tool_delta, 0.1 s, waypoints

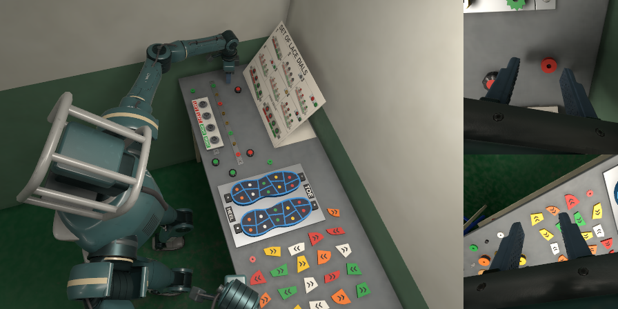R 32 845 26, 0 100 0, -4 0 100, 44. L 17 1121 977, 0 100 1, -4 -1 100, 51. Base. Camera 1156, 3 89 46, 100 -3 0

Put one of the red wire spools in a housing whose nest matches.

R500500500500500500500 L500501519500500499500 B500500500
